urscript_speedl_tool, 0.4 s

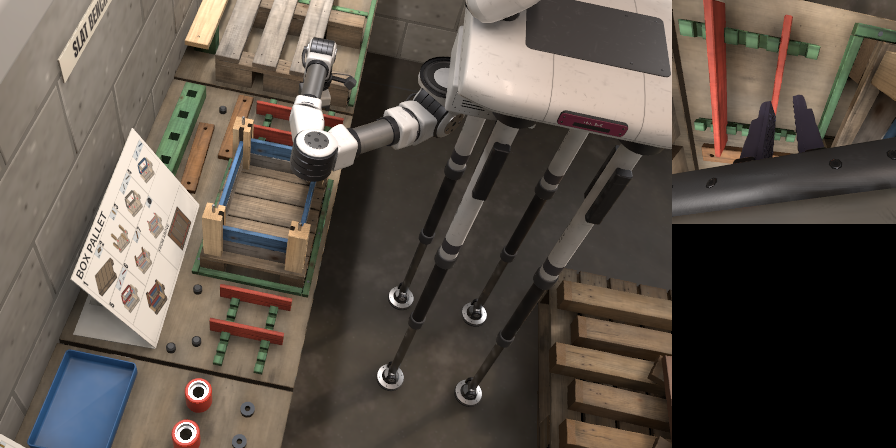R 110 1438 1373, 0 100 -1, 23 -1 -97, 20. Base. Camera 1583, 10 81 58, 99 -12 0

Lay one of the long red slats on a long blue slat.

speedl(in_tool([0.110, -0.167, 0.093, -0.01, 0.00, 0.79]), a=5)
rq_move(209)
set_base([0.000, 0.000, 0.000])
